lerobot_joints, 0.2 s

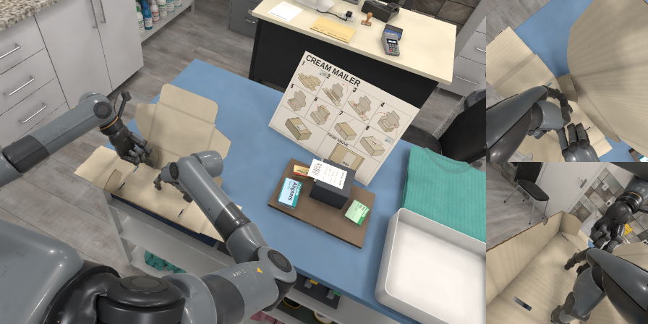R joints 37 38 -57 92 71 -49 -39, 533 -33 878, 7 0 -100, 12 99 1, 50, tips 15 2 124, 28 93 124, 6 44 74, -13 40 65. L joints 26 23 -24 87 63 -85 117, 573 51 952, -6 -95 -30, -2 -30 95, 0, tips 35 -77 95, 29 -109 121, 6 -40 64, -13 -38 59. Torso joints 787. Base. Camera 15 -315 1767, 62 10 -78, 31 -94 12
{"right_j1.pos": 37.0, "right_j2.pos": 37.7, "right_j3.pos": -57.4, "right_j4.pos": 92.1, "right_j5.pos": 70.9, "right_j6.pos": -49.4, "right_j7.pos": -38.8, "right_grip.pos": 52, "right_thumb_x.pos": 14.9, "right_thumb_y.pos": 1.6, "right_thumb_z.pos": 123.6, "right_index_x.pos": 27.8, "right_index_y.pos": 93.2, "right_index_z.pos": 124.2, "right_middle_x.pos": 5.6, "right_middle_y.pos": 43.7, "right_middle_z.pos": 73.6, "right_ring_x.pos": -13.2, "right_ring_y.pos": 40.4, "right_ring_z.pos": 65.0, "left_j1.pos": 26.4, "left_j2.pos": 22.8, "left_j3.pos": -23.7, "left_j4.pos": 86.8, "left_j5.pos": 63.4, "left_j6.pos": -85.1, "left_j7.pos": 117.0, "left_grip.pos": 0, "left_thumb_x.pos": 35.2, "left_thumb_y.pos": -76.8, "left_thumb_z.pos": 94.7, "left_index_x.pos": 29.4, "left_index_y.pos": -108.9, "left_index_z.pos": 120.9, "left_middle_x.pos": 5.6, "left_middle_y.pos": -40.2, "left_middle_z.pos": 64.5, "left_ring_x.pos": -13.0, "left_ring_y.pos": -37.7, "left_ring_z.pos": 59.3, "t1.pos": 787.4, "forward.pos": 0.0, "left.pos": 0.0, "turn_left.pos": 0.0}

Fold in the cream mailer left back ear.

{"right_j1.pos": 36.7, "right_j2.pos": 37.0, "right_j3.pos": -58.3, "right_j4.pos": 90.6, "right_j5.pos": 70.3, "right_j6.pos": -49.2, "right_j7.pos": -39.1, "right_grip.pos": 51, "right_thumb_x.pos": 16.9, "right_thumb_y.pos": 2.1, "right_thumb_z.pos": 124.2, "right_index_x.pos": 27.8, "right_index_y.pos": 90.5, "right_index_z.pos": 124.8, "right_middle_x.pos": 5.6, "right_middle_y.pos": 43.7, "right_middle_z.pos": 73.3, "right_ring_x.pos": -13.2, "right_ring_y.pos": 40.4, "right_ring_z.pos": 65.1, "left_j1.pos": 26.8, "left_j2.pos": 22.7, "left_j3.pos": -23.7, "left_j4.pos": 86.1, "left_j5.pos": 63.6, "left_j6.pos": -85.1, "left_j7.pos": 116.7, "left_grip.pos": 0, "left_thumb_x.pos": 34.9, "left_thumb_y.pos": -77.0, "left_thumb_z.pos": 94.0, "left_index_x.pos": 29.7, "left_index_y.pos": -109.1, "left_index_z.pos": 120.8, "left_middle_x.pos": 5.6, "left_middle_y.pos": -40.2, "left_middle_z.pos": 64.4, "left_ring_x.pos": -13.3, "left_ring_y.pos": -37.7, "left_ring_z.pos": 60.1, "t1.pos": 786.6, "forward.pos": 0.0, "left.pos": 0.0, "turn_left.pos": 0.0}
